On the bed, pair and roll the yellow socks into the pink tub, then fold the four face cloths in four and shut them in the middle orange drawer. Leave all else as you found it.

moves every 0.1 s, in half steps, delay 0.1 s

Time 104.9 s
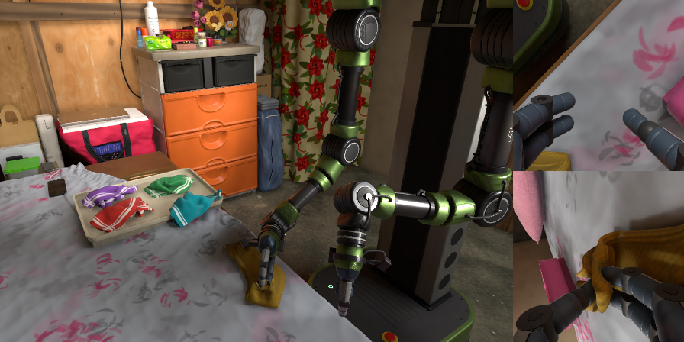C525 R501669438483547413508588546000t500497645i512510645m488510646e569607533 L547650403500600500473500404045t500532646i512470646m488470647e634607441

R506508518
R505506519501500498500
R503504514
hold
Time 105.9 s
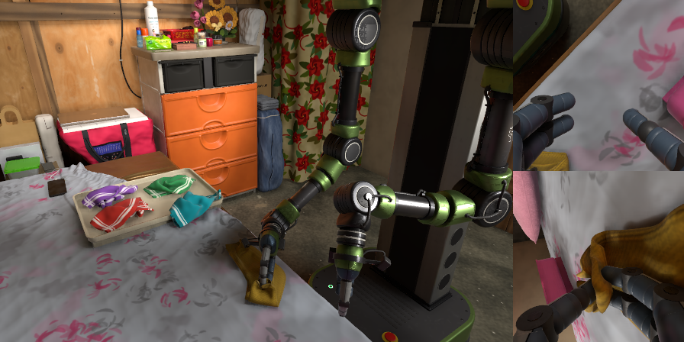C525 R502670441484547413509588546000t500496645i512510645m488510646e570607533 L547650403500600500473500404045t500532646i512470646m488470647e634607441

R502496504499498502500t500482500i500511501m500511500
Rt500480501i500512502m500513501
R501498503i500510501m500509501
R501498503t500495501i500503501m500503501
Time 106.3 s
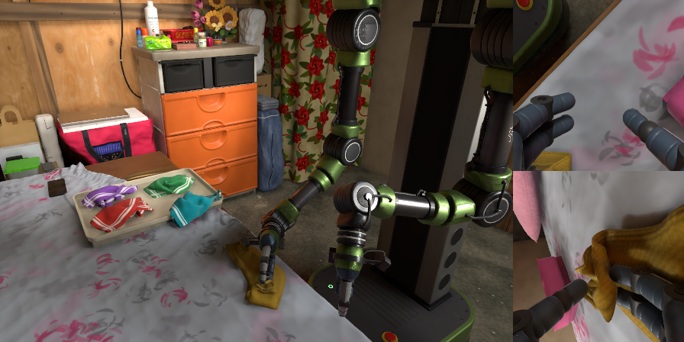C525 R502670442484547413508588546026t500477645i512521646m488521646e571607534 L547650403500600500473500404045t500532646i512470646m488470647e634607441

R501498505t500501500m500501500
R503498511502500501500
R504498516503500499500m500501500
R506496525505500499500
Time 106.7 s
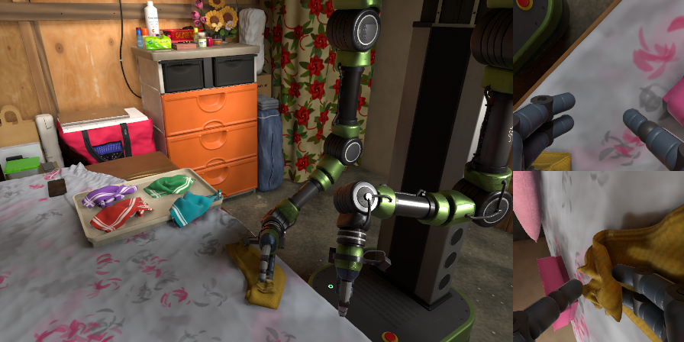C525 R502670443484547413508588547026t500478645i512521647m488521646e571607534 L547650403500600500473500404045t500532646i512470646m488470647e634607441

R508494533507500500500
R508492540510500499500
R509488543513500498500
R509482538522500495500
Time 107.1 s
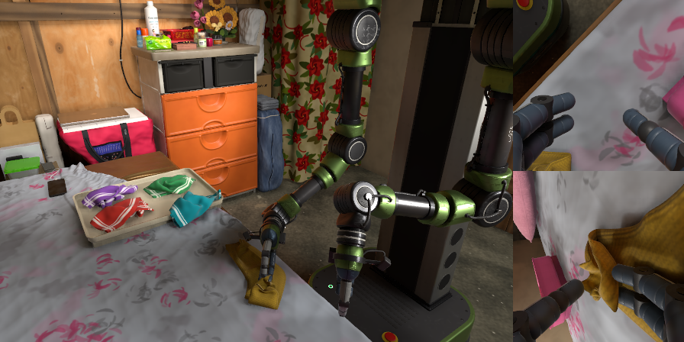C525 R503669449484552416509586551026t500478645i512521647m488521646e577606537 L547650404500600500473500404045t500532646i512470646m488470647e634607441

R508476533530500493500
R505470526535500493500
R504466524535500493500
R504468516531502495500
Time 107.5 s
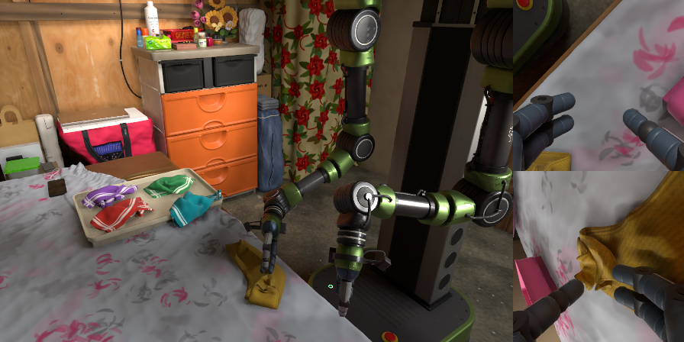C525 R504665454487566426512575565026t500478645i512521647m488521647e584605540 L547650403500600500473500404045t500532646i512470646m488470647e634607441

R503472511524502496500
R501480505515502498500
hold
hold
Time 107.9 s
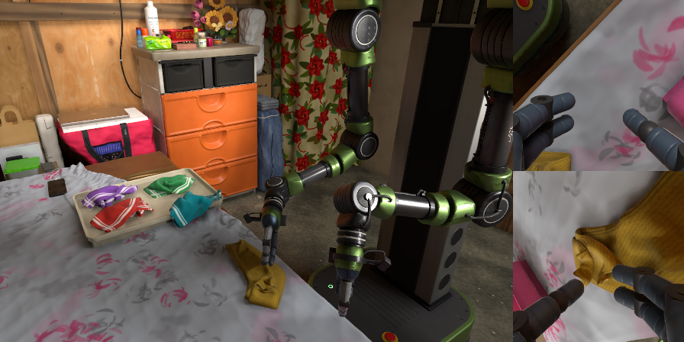C525 R504662455487574434513567573026t500478645i512521647m488521647e587605541 L547650403500600500473500404045t500532646i512470646m488470647e634607441

R502498501
hold
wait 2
R500496496505498499500t500497500i500503500m500503500
R499494486511500497500
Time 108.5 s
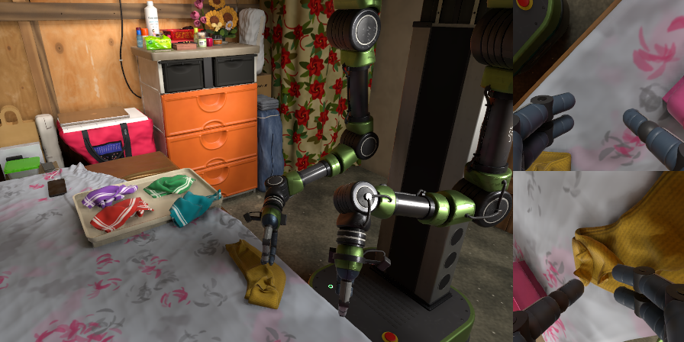C525 R504662455488575435514566574027t500478645i512521647m488522647e587605541 L547650403500600500473500404045t500532646i512470646m488470647e634607441

R498490476521500496500m500502500
R496488467528500496500
R496486460534500495500
R495488457537500492500
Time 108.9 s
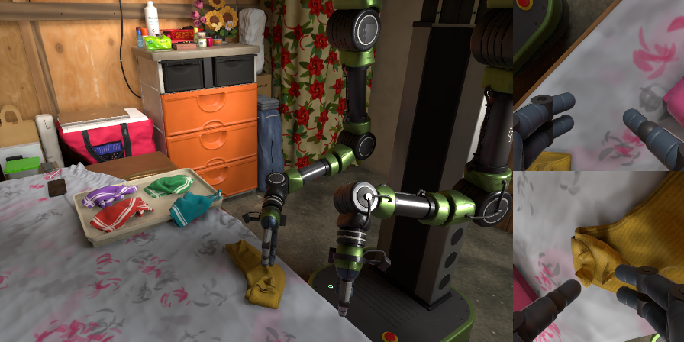C525 R504661451490583446515555582032t500475645i512524647m488524647e583605541 L547650403500600500473500404045t500532646i512470646m488470647e634607441

R497490456537500492500
R495492457540500492500
R495492457540500492500
R495494457540502492500
